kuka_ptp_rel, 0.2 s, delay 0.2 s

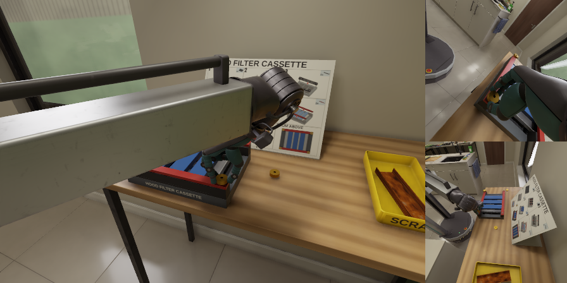R joints 47 87 309 30 -109 -124, 591 -466 84, 0 -1 -100, 16 99 -1, 20, tips 15 29 122, 24 64 123, 6 63 122, -8 31 75, -17 31 66. Torso joints 710. Base. Camera 173 -515 425, 85 13 -50, 12 -99 -6

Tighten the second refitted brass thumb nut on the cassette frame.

PTP_REL {A1 0.64, A2 -0.19, A3 -48.2, A4 0.78, A5 14.82, A6 19.71}
GRIP(4.8)
SET_ring({ring_x 0.2, ring_y -0.8, ring_z -2.9})
SET_little({little_x 0.6, little_y -0.2, little_z -2.7})
